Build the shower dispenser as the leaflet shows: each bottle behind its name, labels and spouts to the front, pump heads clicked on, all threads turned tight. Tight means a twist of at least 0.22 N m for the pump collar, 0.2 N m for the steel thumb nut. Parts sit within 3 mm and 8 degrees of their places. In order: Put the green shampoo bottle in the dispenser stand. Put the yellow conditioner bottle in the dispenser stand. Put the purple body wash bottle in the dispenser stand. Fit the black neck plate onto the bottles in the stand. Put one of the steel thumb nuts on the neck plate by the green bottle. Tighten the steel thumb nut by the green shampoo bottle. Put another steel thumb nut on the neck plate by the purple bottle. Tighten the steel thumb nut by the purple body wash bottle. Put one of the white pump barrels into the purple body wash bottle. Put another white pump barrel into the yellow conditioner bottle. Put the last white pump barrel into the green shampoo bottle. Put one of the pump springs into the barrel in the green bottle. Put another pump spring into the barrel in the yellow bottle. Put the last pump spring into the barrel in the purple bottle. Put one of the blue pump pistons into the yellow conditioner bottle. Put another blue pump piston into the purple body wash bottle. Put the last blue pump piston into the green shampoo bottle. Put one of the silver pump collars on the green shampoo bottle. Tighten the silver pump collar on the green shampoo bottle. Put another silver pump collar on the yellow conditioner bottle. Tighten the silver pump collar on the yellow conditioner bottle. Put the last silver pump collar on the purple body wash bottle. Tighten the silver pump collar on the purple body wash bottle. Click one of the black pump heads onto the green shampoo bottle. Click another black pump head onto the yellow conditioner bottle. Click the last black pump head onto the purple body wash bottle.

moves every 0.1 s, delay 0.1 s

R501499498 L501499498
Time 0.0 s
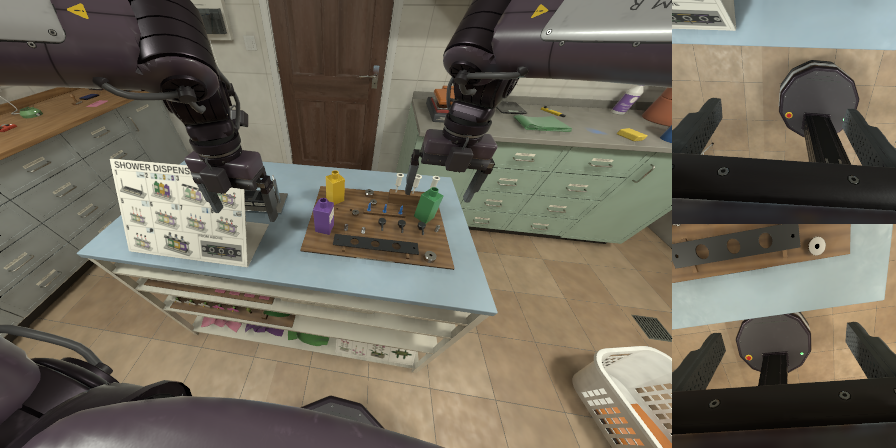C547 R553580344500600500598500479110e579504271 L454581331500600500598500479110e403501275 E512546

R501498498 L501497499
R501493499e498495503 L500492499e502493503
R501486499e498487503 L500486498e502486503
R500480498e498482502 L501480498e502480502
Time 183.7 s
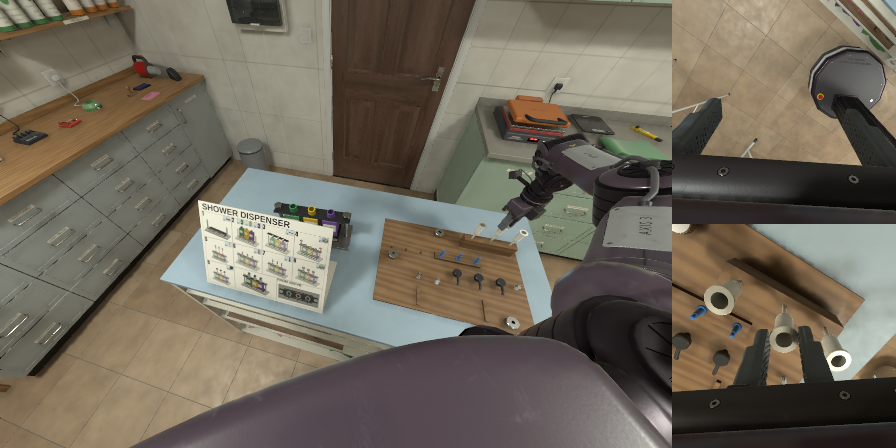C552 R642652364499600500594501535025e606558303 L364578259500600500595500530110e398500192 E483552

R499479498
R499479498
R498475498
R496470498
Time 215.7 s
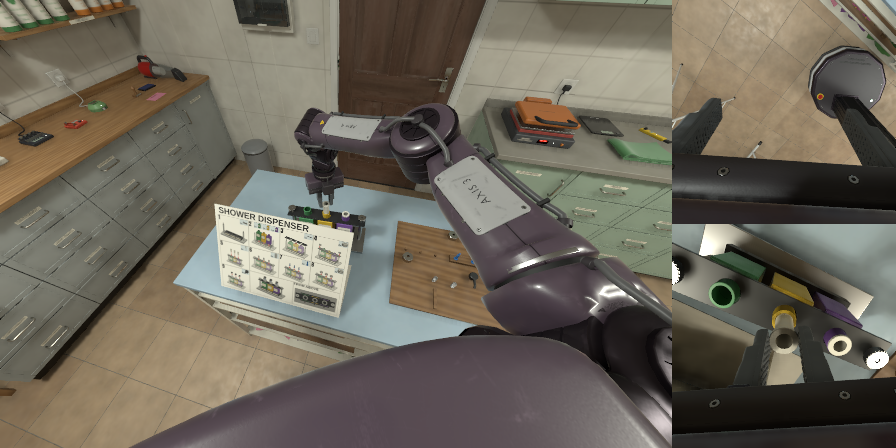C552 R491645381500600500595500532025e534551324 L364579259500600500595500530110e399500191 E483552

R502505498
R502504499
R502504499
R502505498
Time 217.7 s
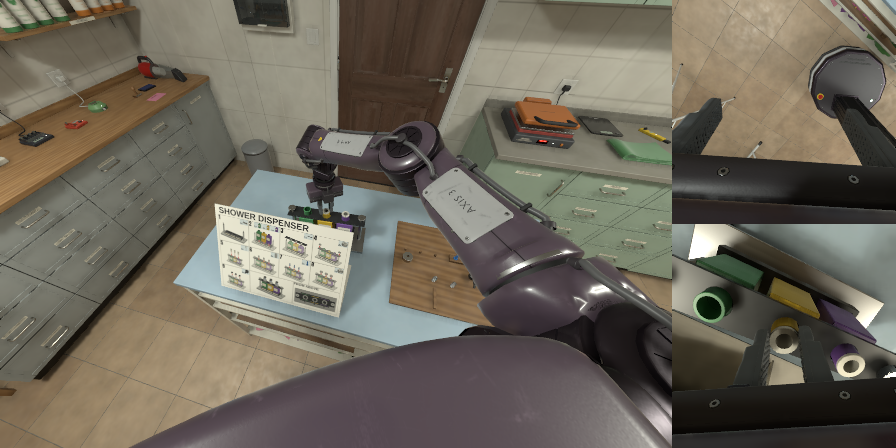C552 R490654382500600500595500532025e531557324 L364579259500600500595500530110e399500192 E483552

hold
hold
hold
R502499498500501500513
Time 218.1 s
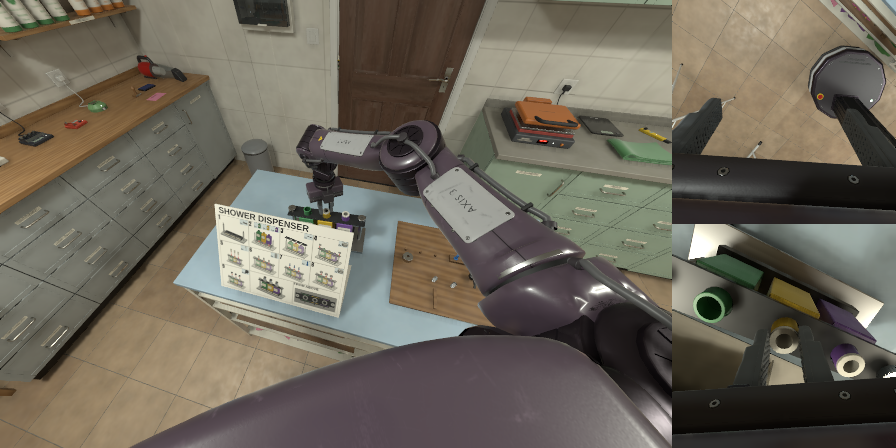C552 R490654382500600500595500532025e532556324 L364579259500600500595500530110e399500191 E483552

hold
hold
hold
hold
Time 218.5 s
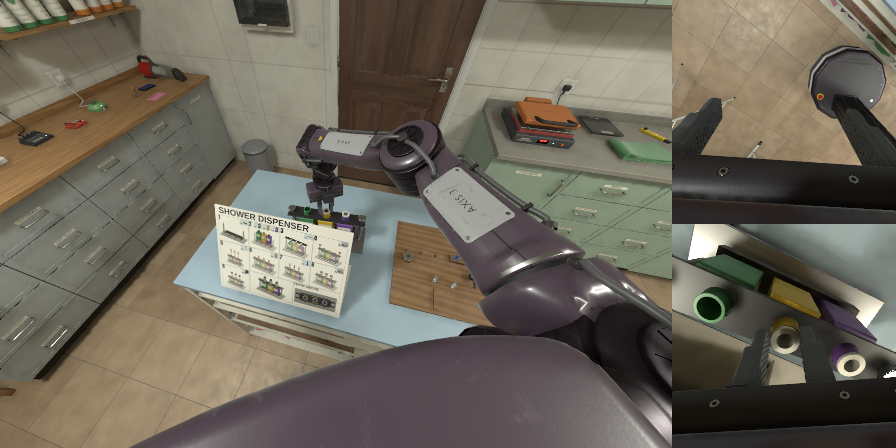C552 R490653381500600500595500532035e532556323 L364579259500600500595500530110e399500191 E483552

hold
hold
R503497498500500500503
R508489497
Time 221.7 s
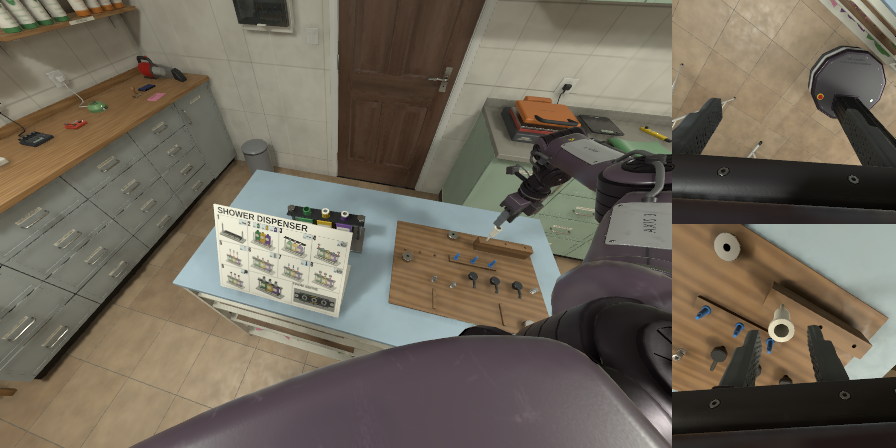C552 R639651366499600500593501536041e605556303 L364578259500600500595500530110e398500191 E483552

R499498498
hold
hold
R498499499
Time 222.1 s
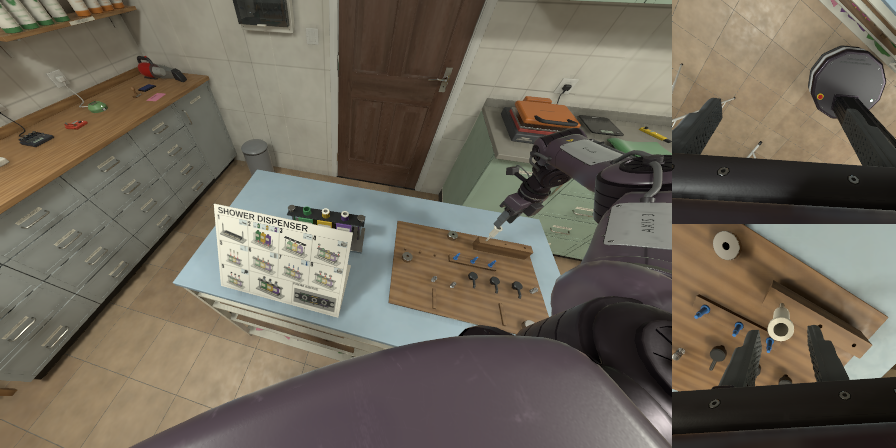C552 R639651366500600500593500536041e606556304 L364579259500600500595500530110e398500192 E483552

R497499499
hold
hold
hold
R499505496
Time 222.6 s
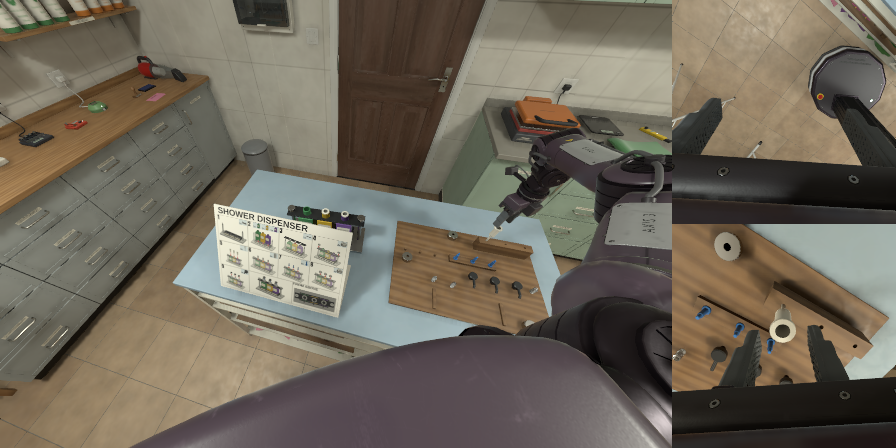C552 R639651366500600500593500536041e606556303 L364579259500600500595500530110e398500192 E483552

R499512495
R499513496
R499510497500500500460
R500505498
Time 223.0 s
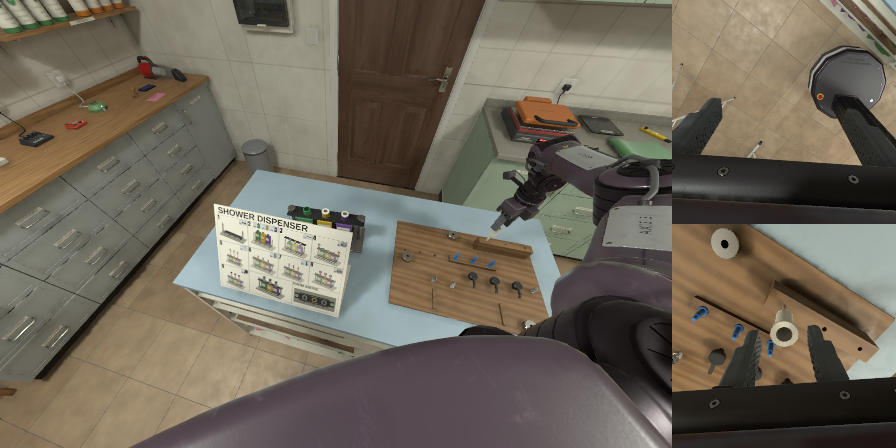C552 R638656365500600500593500536041e606559303 L364578259500600500595500530110e398500192 E483552

R499501499501501499500
hold
hold
hold
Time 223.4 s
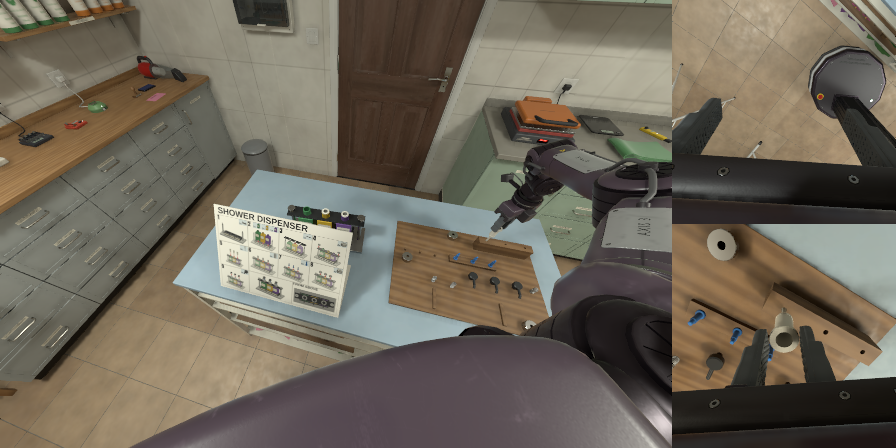C552 R638657365500600500594499535025e606559303 L364579259500600500595500530110e398500192 E483552

hold
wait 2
R500496498
R500492498
R499487498
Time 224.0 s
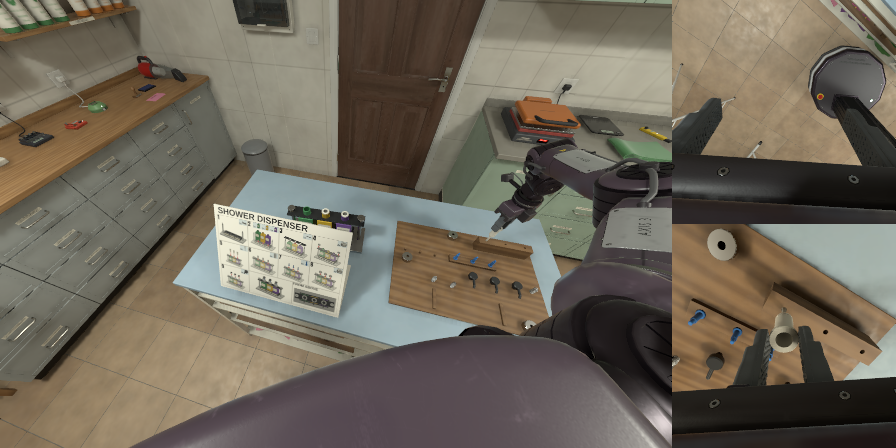C552 R639656365500600500594499535025e607558302 L364579259500600500595500530110e398500191 E483552

R499484498
R499481498
R499480498
R499480498
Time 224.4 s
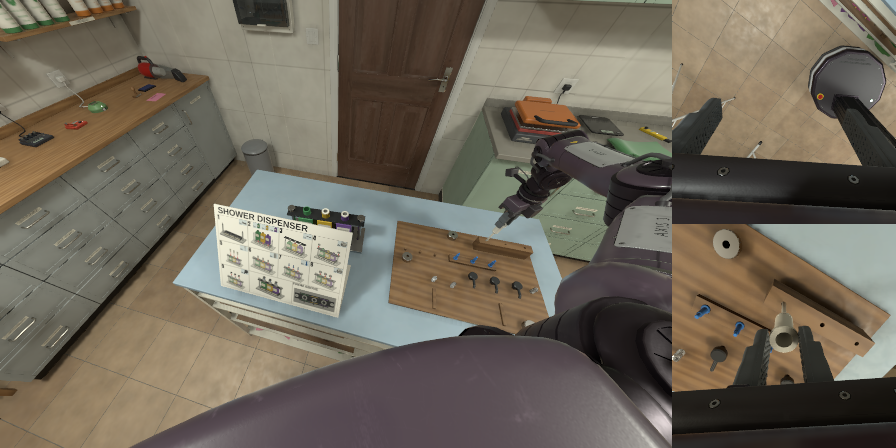C552 R639650365500600501594499535025e608556301 L364579259500600500595500530110e398500192 E483552

R499480498
R499482499
R499486499
R499491498
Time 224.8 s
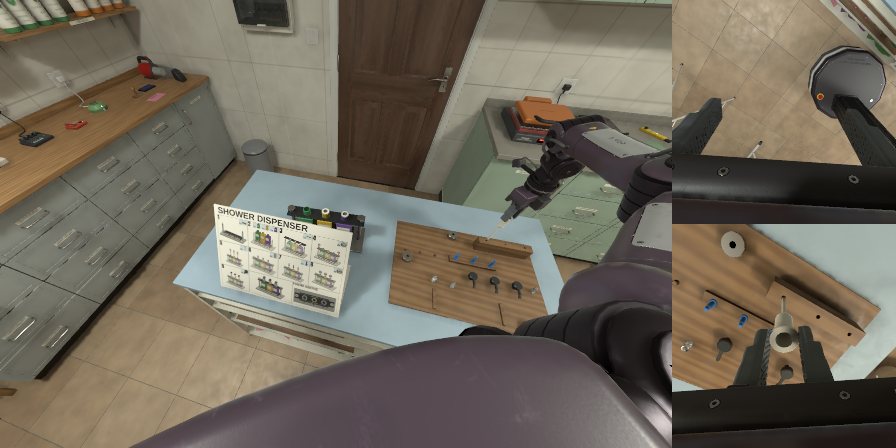C552 R639642365500600501594499535025e609553299 L364579259500600500595500530110e398500192 E483552

hold
hold
hold
B501503497
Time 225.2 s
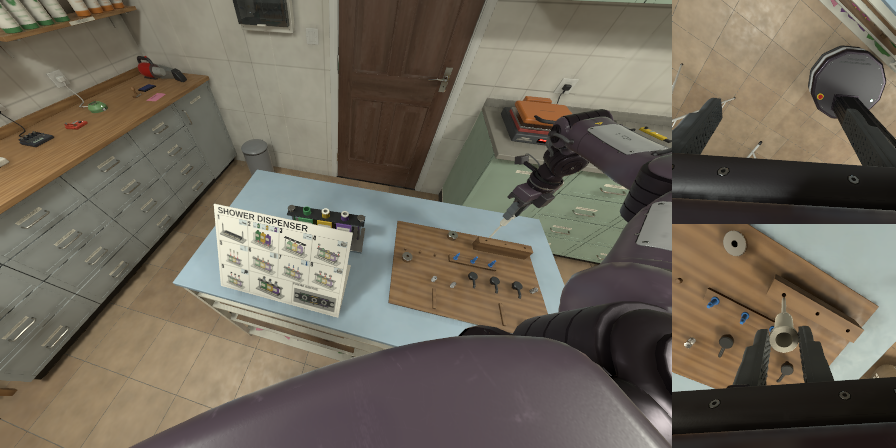C552 R638640365500600500594500535025e610552299 L364579259500600500595500530110e398500192 E483552

B506512489
B512525478
B518537468
R493496500 B522546460
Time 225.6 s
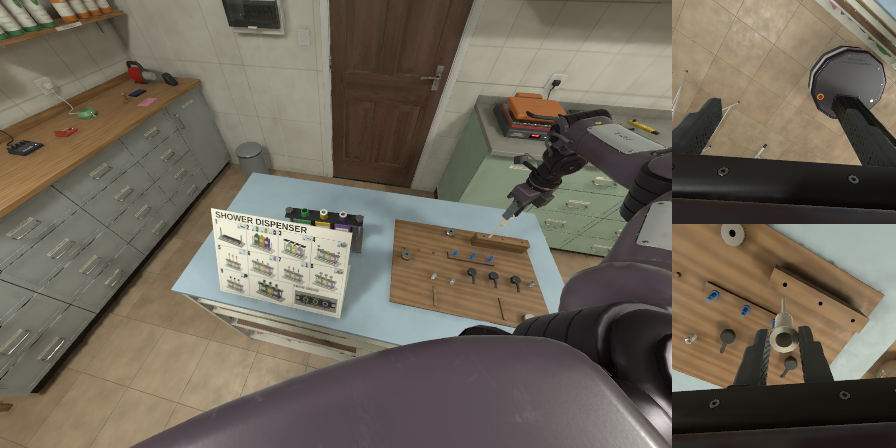C552 R637641366500600500594500535025e608552301 L362578259499600500595501530110e397500191 E483552

B525551455
B527553453
B526551454
B523546459
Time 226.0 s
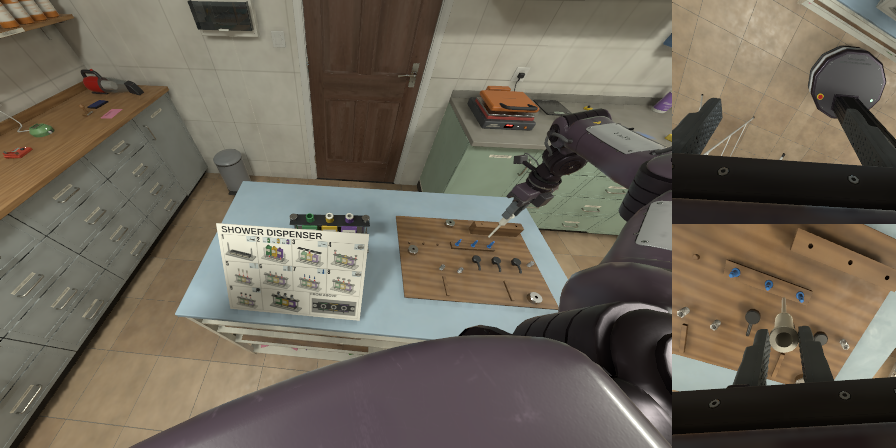C552 R639639366501600501594499535025e611552300 L364579260501600500595500530110e399500192 E483552

B518537466
B513526476
B507514487
hold
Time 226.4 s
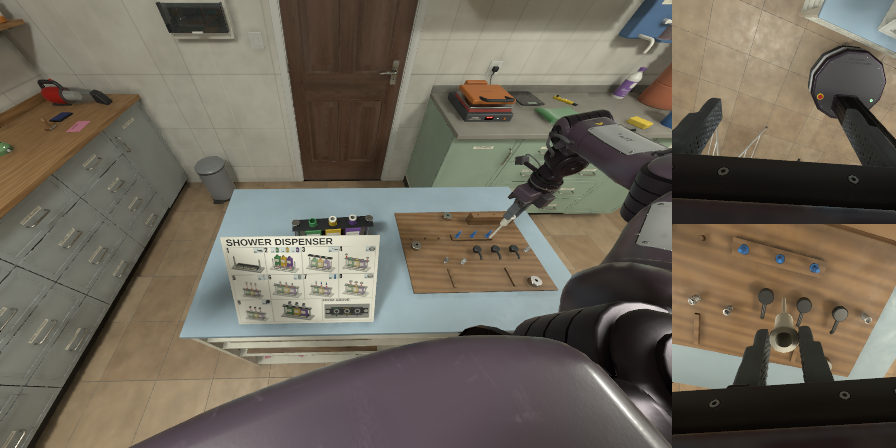C552 R640640365501600500594499535025e612552299 L364579259501600500595500530110e401500190 E483552

hold
hold
hold
hold
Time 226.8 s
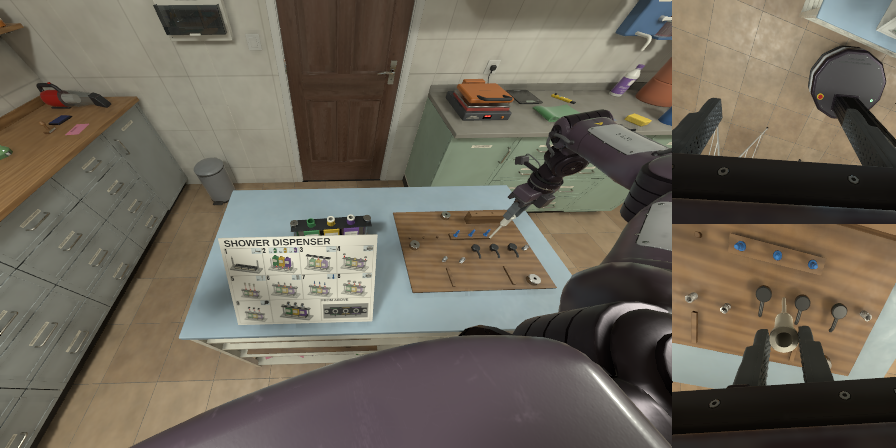C552 R638640365500600501594500535025e609552299 L364578259500600500595500530110e397500191 E483552

hold
hold
hold
hold
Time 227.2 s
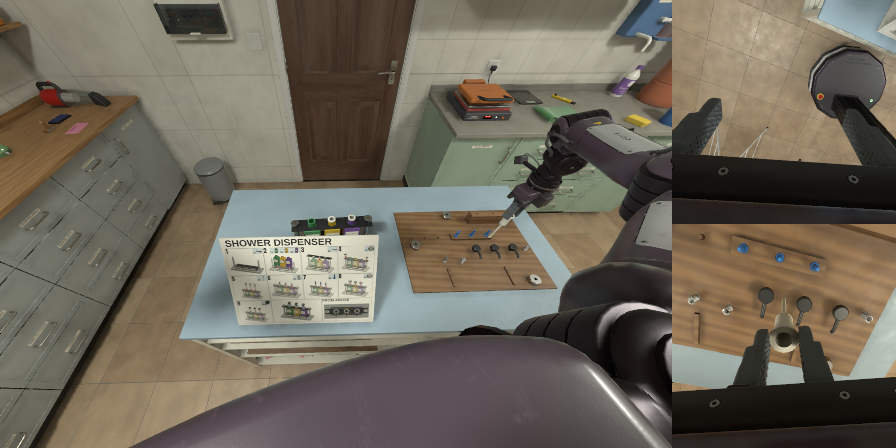C552 R639640365501600500594499535025e610552299 L364579259500600500595500530110e398500191 E483552

hold
R487496499500499500500
R471493500
R456490501500498500500
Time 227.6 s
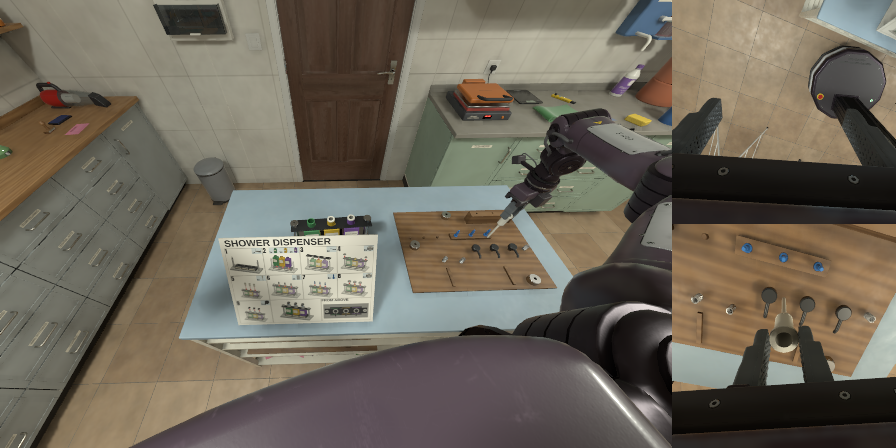C552 R634639366500600500593499536025e610552298 L364578259500600500595500530110e397500192 E483552

R447488500500497500500
R443487500500497500500
R443487500500498501500
R443488500500498501500
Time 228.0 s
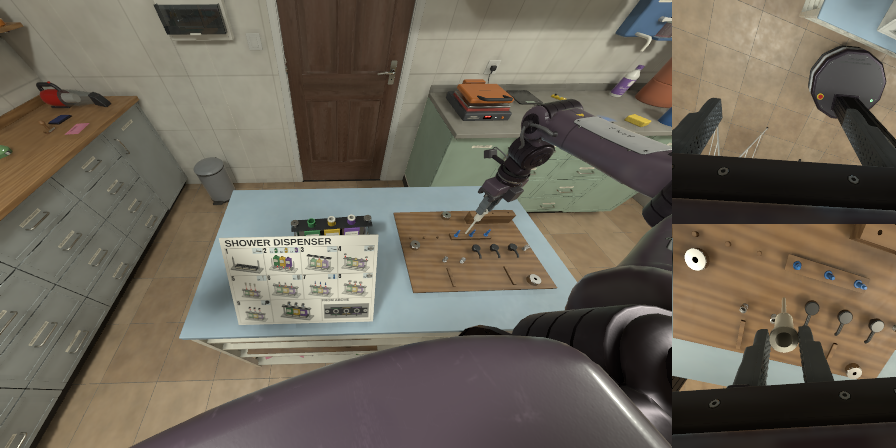C552 R609634366501600501592499539025e613550294 L364579259500600500595500530110e398500192 E483552

R443488501500497501500e491492511
R443488501499497500500e486487517
R443487501499497500500e484485518
R443488500500497501500e482484518
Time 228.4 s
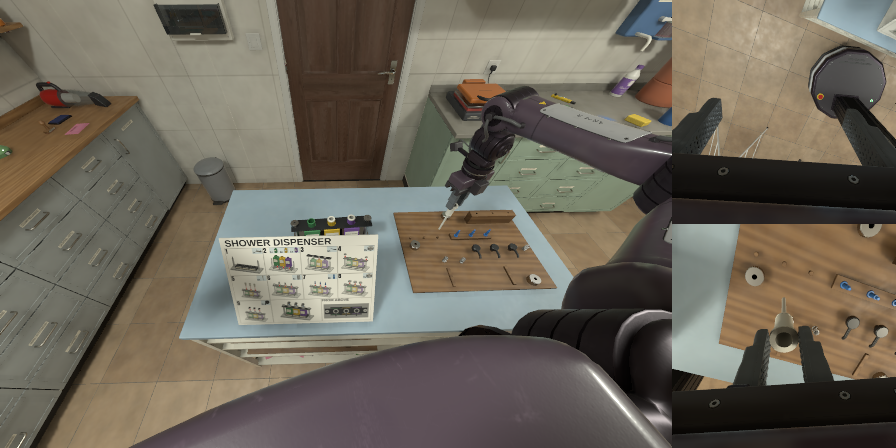C552 R583629367501600500590499543025e609546300 L364579259500600500595500530110e398500192 E483552

R443488500500497501500e479483519
R444487500500497500500e475483521
R444487500500497500500e472486522
R443488501500497501500e468483521
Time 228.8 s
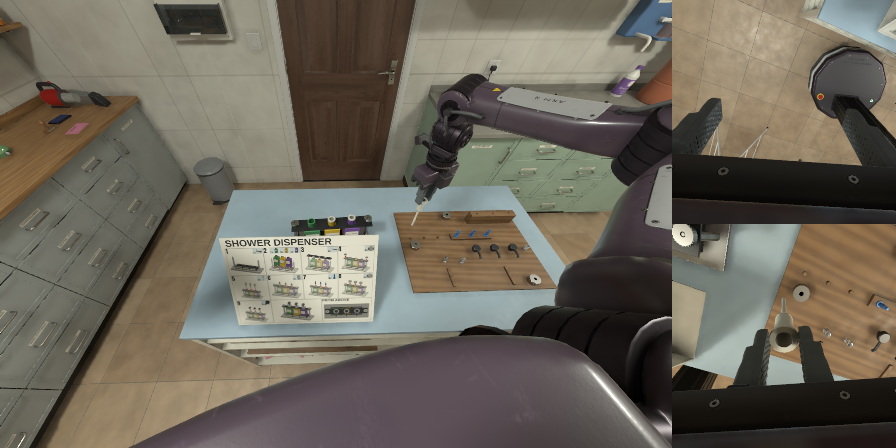C552 R558624368501600500588499547025e599538308 L364579259500600500595500530110e398500192 E483552

R444489501500497501500e464484521
R445488501500497500500e463489520
R443490501500497500500e459487518
R443493501500497501500e455486516
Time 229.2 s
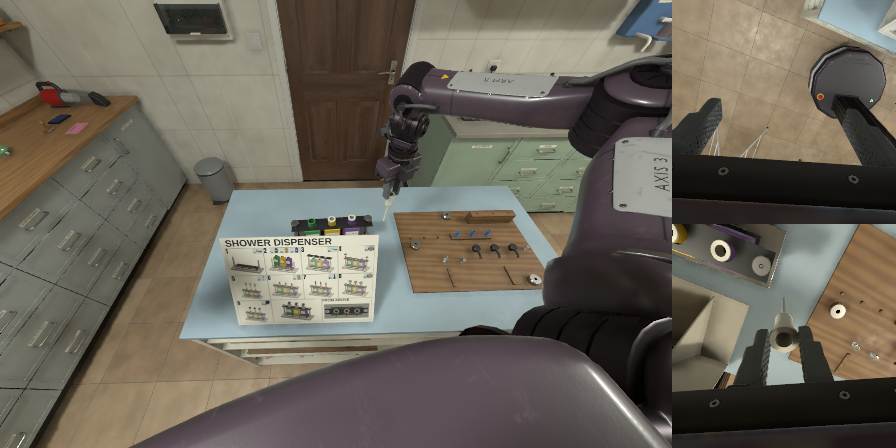C552 R536620369501600500586499551025e587533315 L364579259500600500595500530110e398500191 E483552

R444495501500497501500e454493515
R444497501500497500500e452499513
R444499500500497500500e449502511
R444500501e448505508
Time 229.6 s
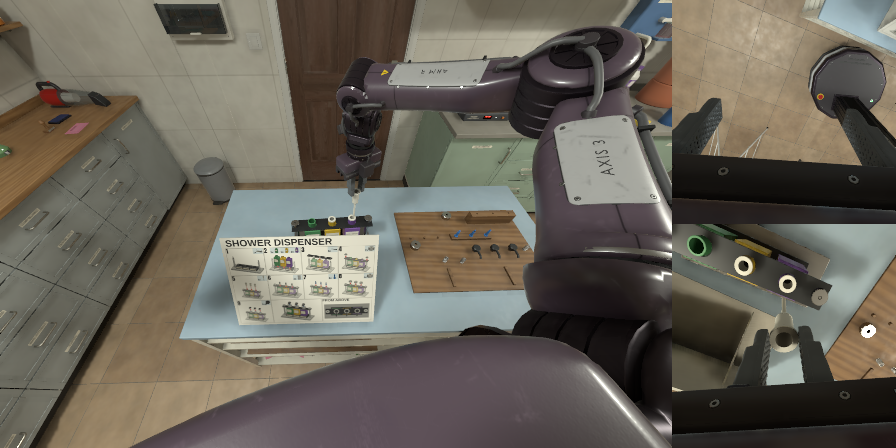C552 R507618369501600500583500555025e562530322 L364579259500600500595500530110e399500191 E483552

R444499501501498501500e446507505
R448501500501497501500e447508501
R455502500500497501500e450508497
R468504500
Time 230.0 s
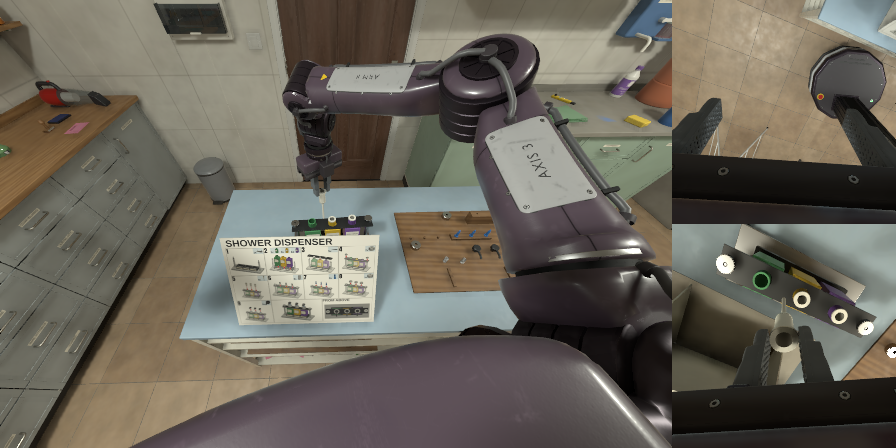C552 R486619370500600500582500558025e545532323 L364579259500600500595500530110e399500191 E483552

R481507500
R493505500501499500500
hold
hold
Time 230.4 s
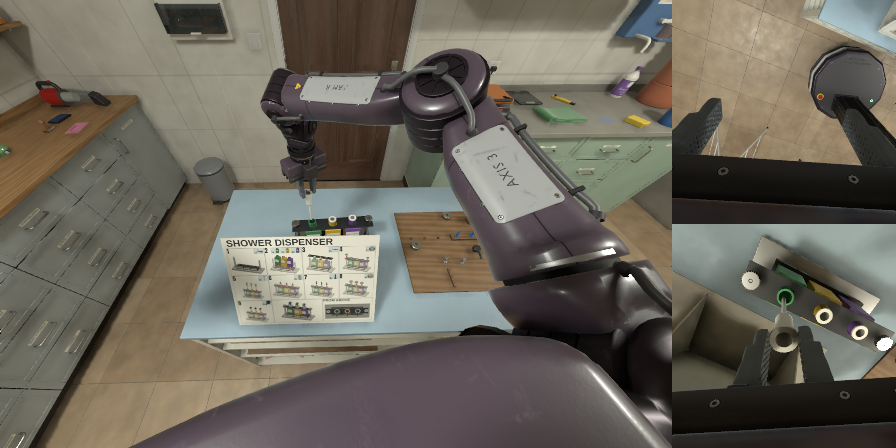C552 R478621370500600500581500559025e534535322 L364579259500600500595500530110e399500191 E483552

hold
hold
hold
hold
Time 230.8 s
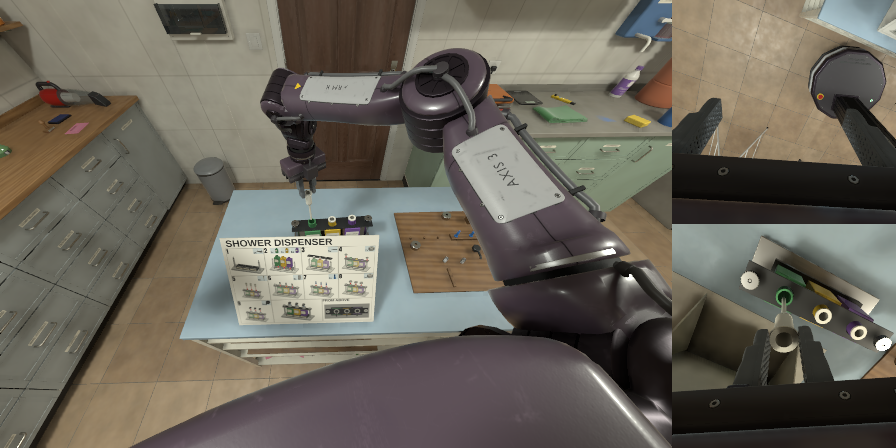C552 R478621371500600500581500559025e534535322 L364579259500600500595500530110e399500191 E483552

R504500499
hold
hold
hold
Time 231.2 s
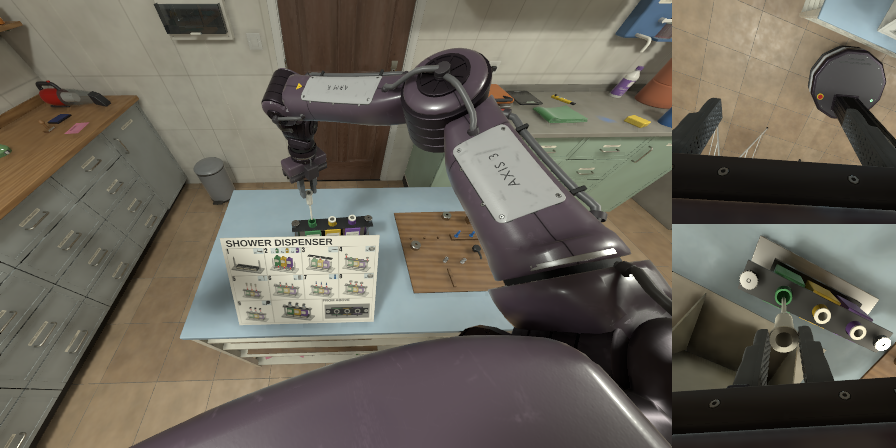C552 R479621371500600500581500559025e534535322 L364579259500600500595500530110e399500191 E483552

hold
R501512499
R501525499
R502533498
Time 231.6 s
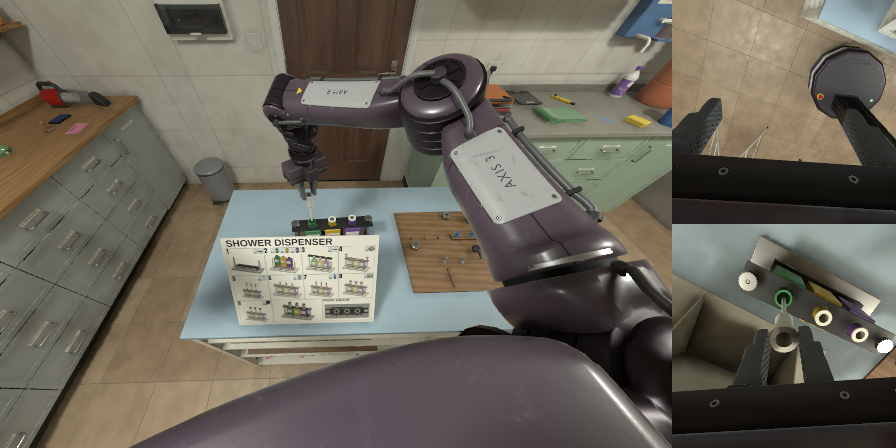C552 R479627371500600500581500559025e534538323 L364579259500600500595500530110e399500191 E483552

R502534499
R501530499
R501522498
R502511498
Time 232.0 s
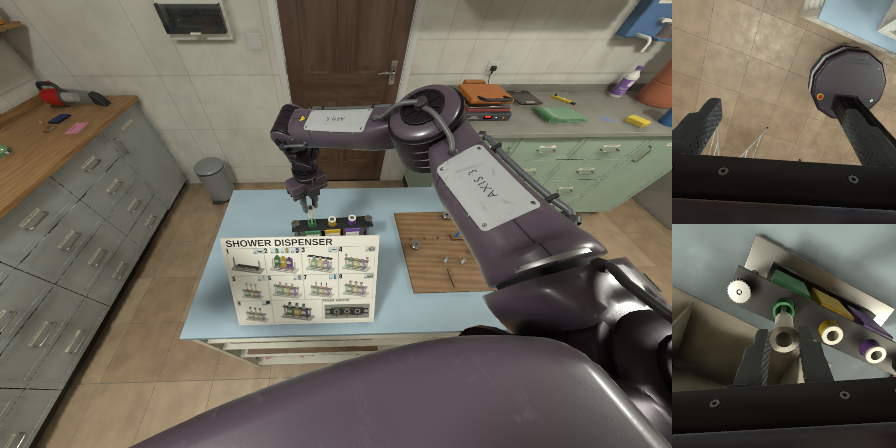C552 R479640370500600500581500559025e532546323 L364579259500600500595500530110e399500191 E483552

hold
hold
R501499498
hold
R501500499
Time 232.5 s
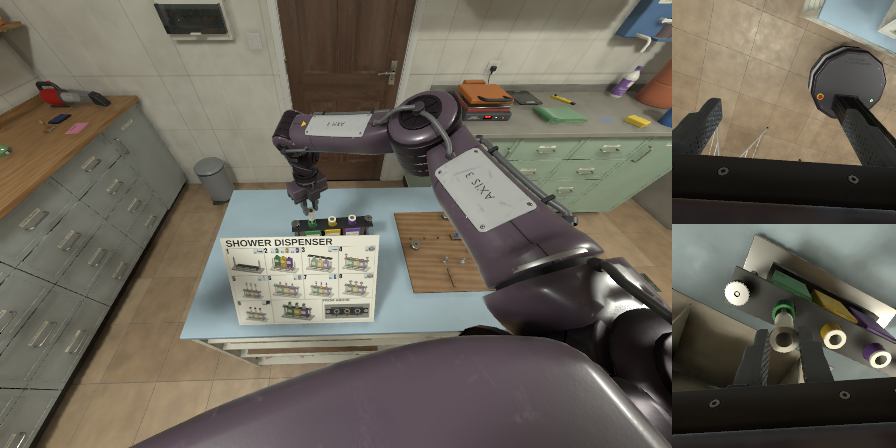C552 R479641370500600500581500559025e532546323 L364579259500600500595500530110e399500191 E483552

R502501499
R502503498
R502504498
R502503499
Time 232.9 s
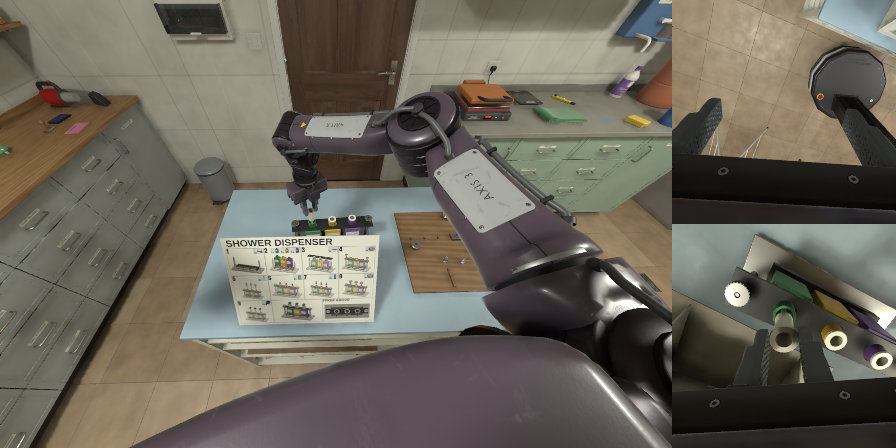C552 R479641370500600500581500559025e532547323 L364579259500600500595500530110e399500191 E483552

R502501499
R502501498
R502501498
R502501499
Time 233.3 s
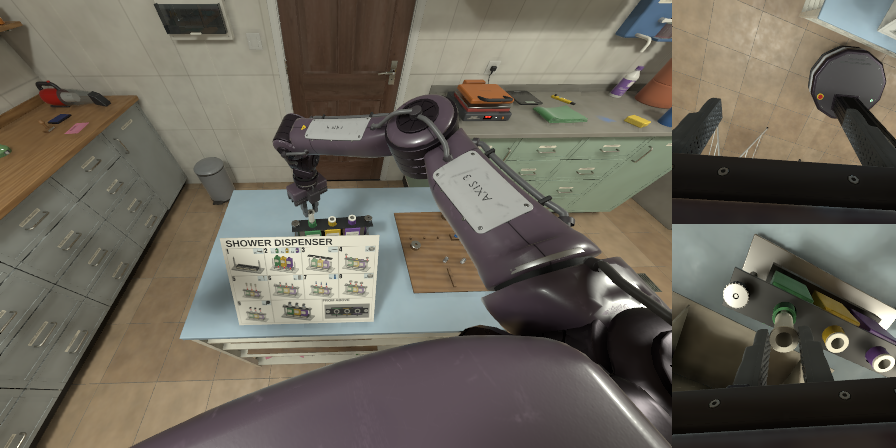C552 R479643370500600500581500559025e532548323 L364579259500600500595500530110e399500191 E483552

R502501499
R501502498
R501502498
R502503499
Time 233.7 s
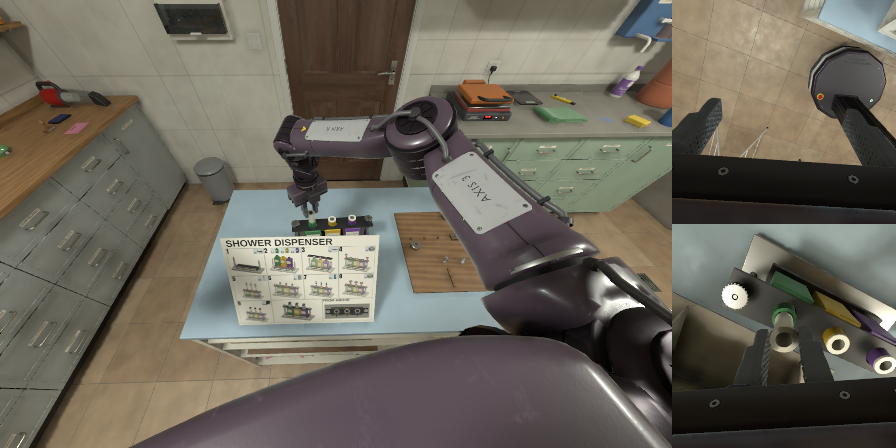C552 R478644370500600500581500559025e532548323 L364579259500600500595500530110e399500191 E483552

R502504499
R502505499
R502504499
R502504499
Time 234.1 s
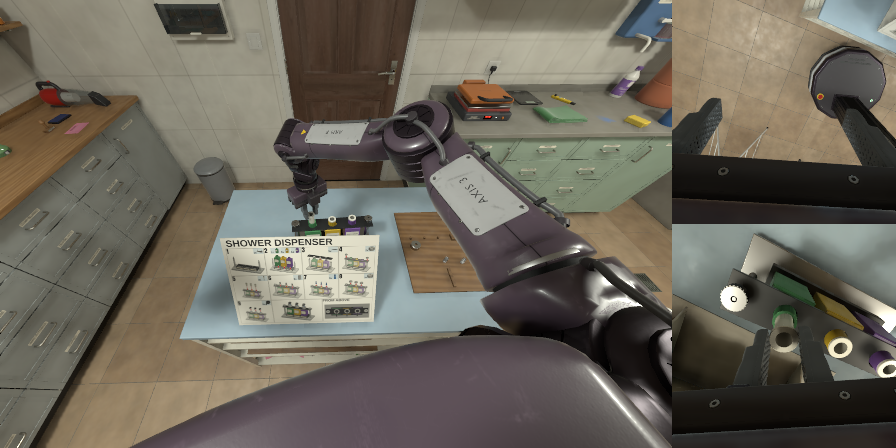C552 R479646370500600500581500559025e531549323 L364579259500600500595500530110e399500191 E483552

R502505498
R502505498
R502505499
R502505499
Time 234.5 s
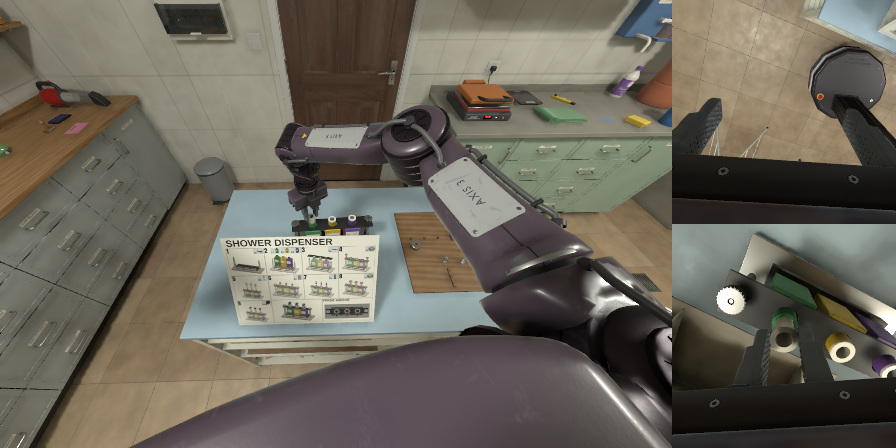C552 R479648370500600500581500559025e531551323 L364579259500600500595500530110e399500191 E483552

R501504499
R501504499
R502505498
R502505498
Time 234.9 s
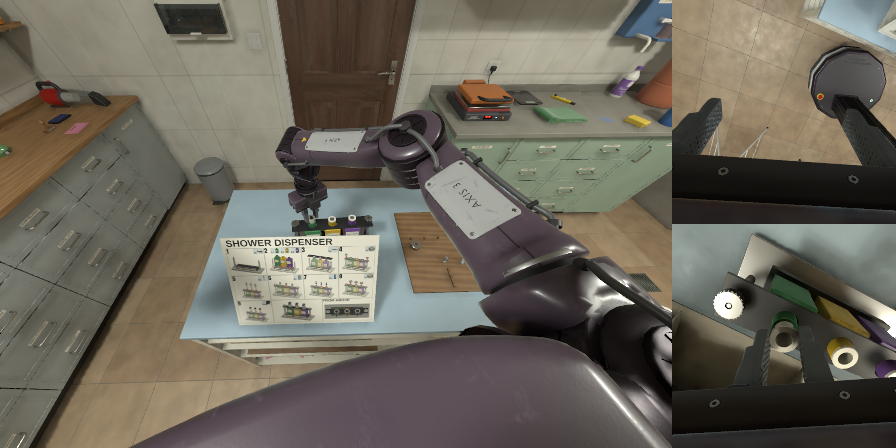C552 R478651371500600500581500559025e530553323 L364579259500600500595500530110e399500191 E483552

R502505499
R502505499
R502504498
R502502499
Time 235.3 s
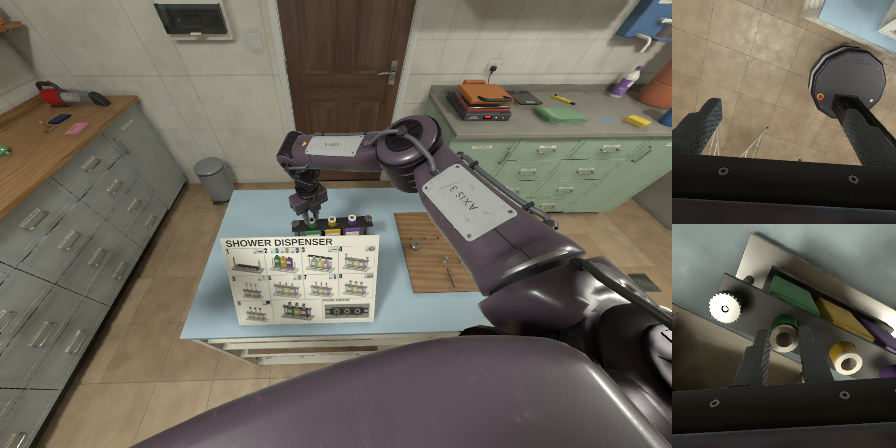C552 R479653370500600500581500559025e530554323 L364579259500600500595500530110e399500191 E483552

R502501499
hold
R502499499
hold
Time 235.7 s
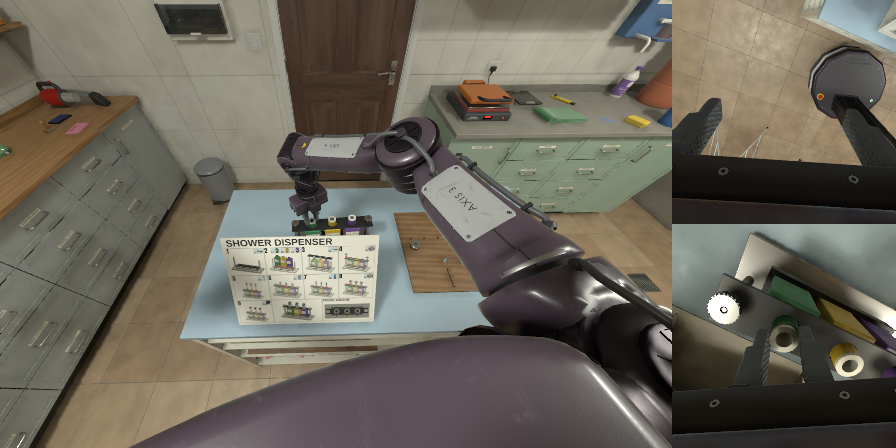C552 R479654371500600500581499559025e530555323 L364579259500600500595500530110e399500191 E483552

hold
hold
hold
hold
R501499498500500500513
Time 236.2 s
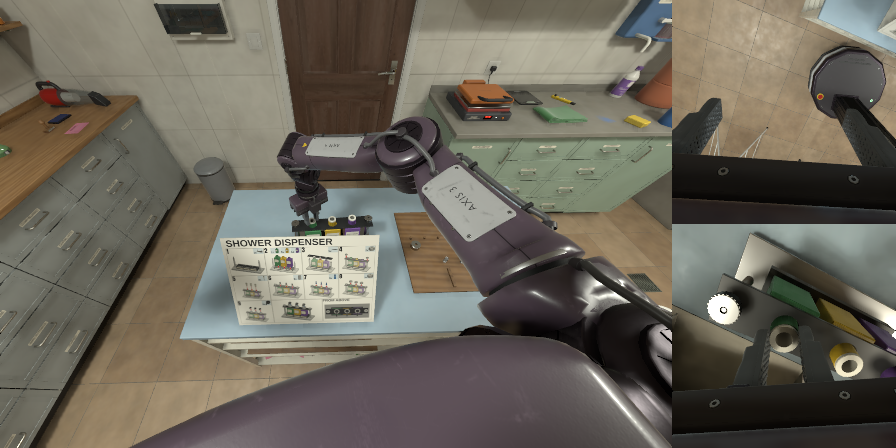C552 R479654371500600500581500559025e530555323 L364579259500600500595500530110e399500191 E483552

R501499498500501500500
hold
hold
hold
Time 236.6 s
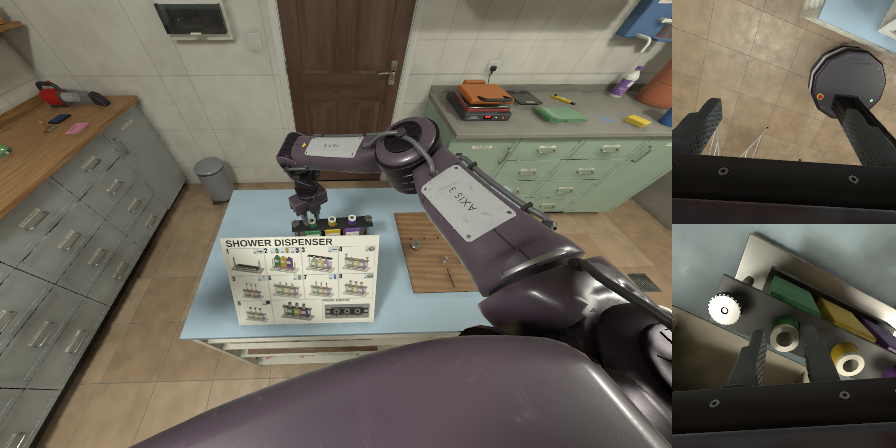C552 R478654370500600500581500559038e530555323 L364579259500600500595500530110e399500191 E483552

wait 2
R502499499
R503497499500500501492
R507490498
R514484497500500500490
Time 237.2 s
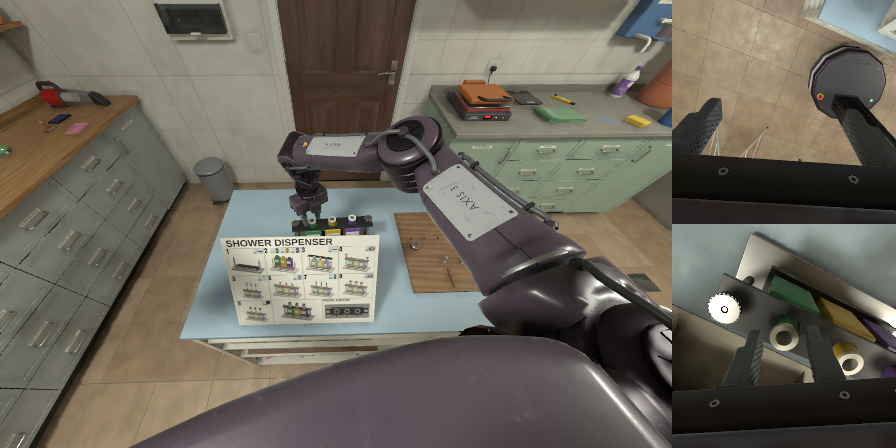C552 R480652370500600500581500559038e532553324 L364579259500600500595500530110e399500191 E483552

R532488494
R549495491
R557499490
R557499490e551490499
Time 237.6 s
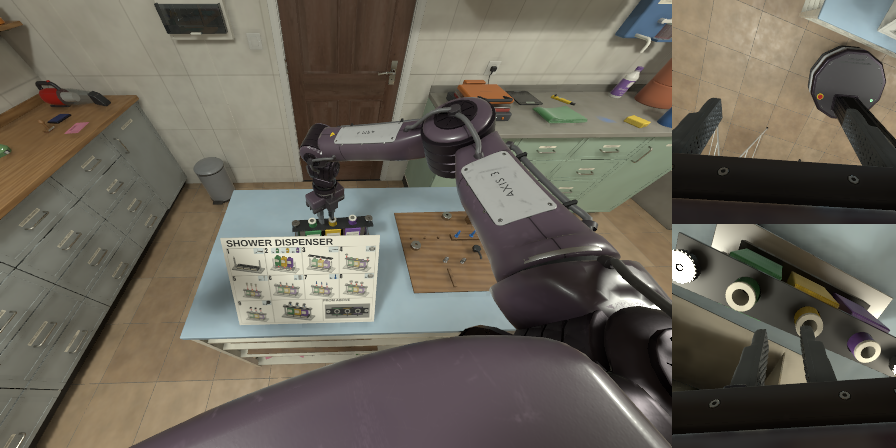C552 R495649368500600500581500559028e546549326 L364579259500600500595500530110e399500191 E483552

R556500489
R555501490499499500500
R555504490
R555510490e540500488
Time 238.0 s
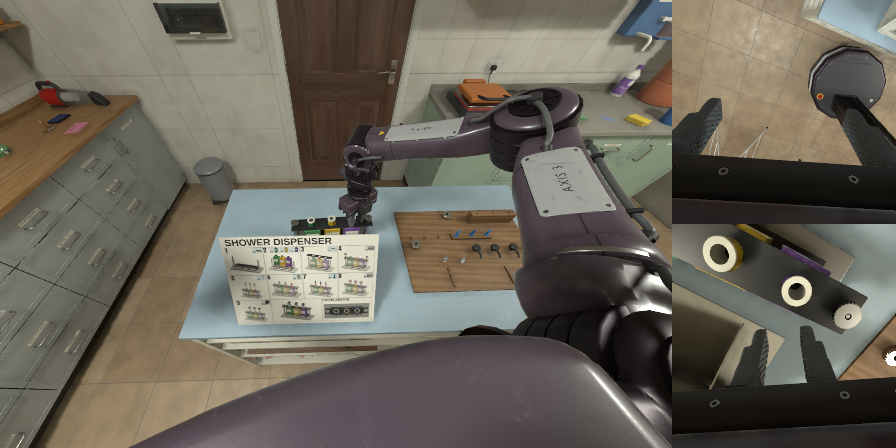C552 R518648364500600500581500559028e569545324 L364578259500600500595500530110e399500191 E483552

R554515490e535501487
R553518491e535509485
R553519491500499500500e534515483
R553519491e533515481
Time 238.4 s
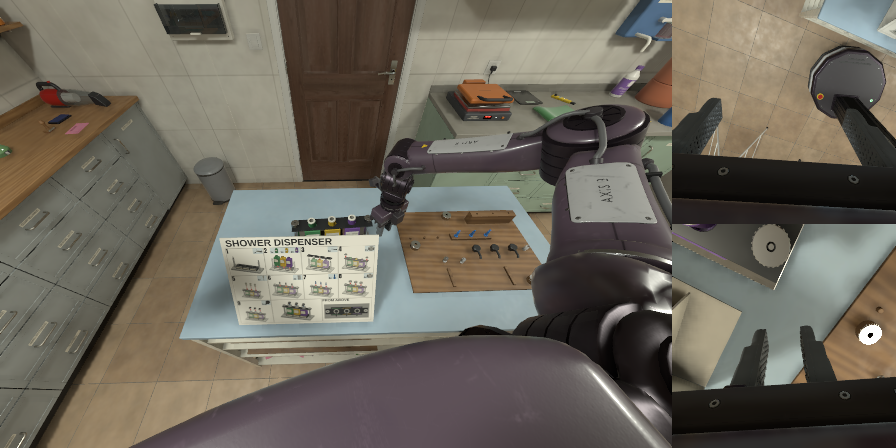C552 R542656360500600500580501559028e587548318 L364579259500600500595500530110e398500191 E483552

R552519491e530515480
R552519490
R552519490
R552519491
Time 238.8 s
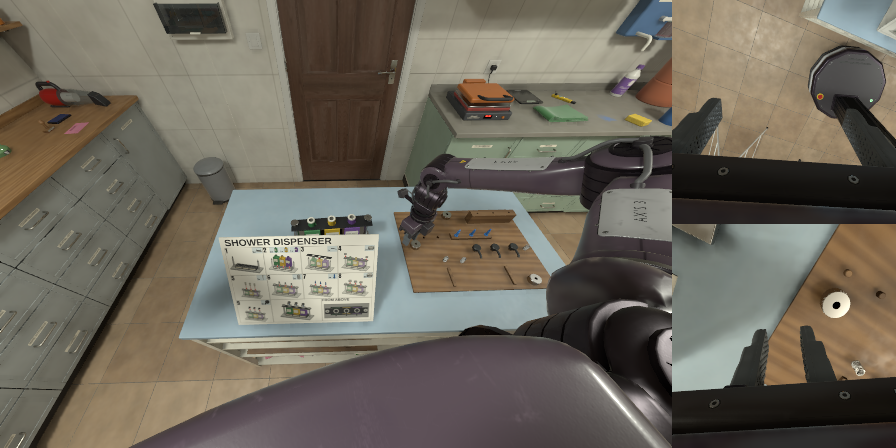C552 R565664356500600499580501560028e601553308 L364578259500600500595500530110e398500191 E483552

R552519491500499500500
R551519491
R547517491
R541515492e509510486
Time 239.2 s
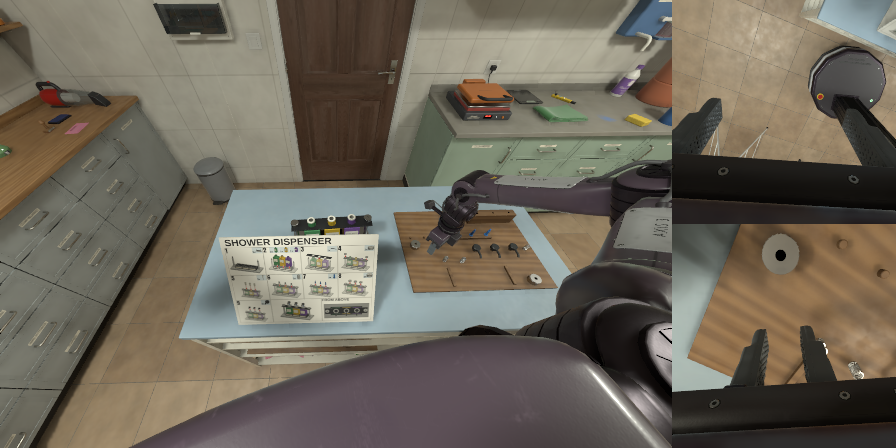C552 R588673353499600499579501561028e609556300 L364578259500600500595500530110e398500192 E483552

R531511494
R521507495
R509502498
R502500499
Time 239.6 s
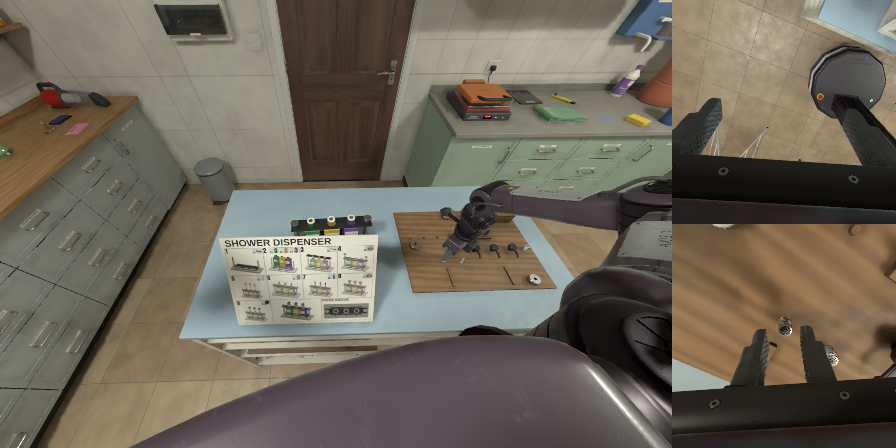C552 R600678351499600499579501561028e612560296 L364579259500600500595500530110e398500192 E483552

hold
hold
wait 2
R499499499
hold
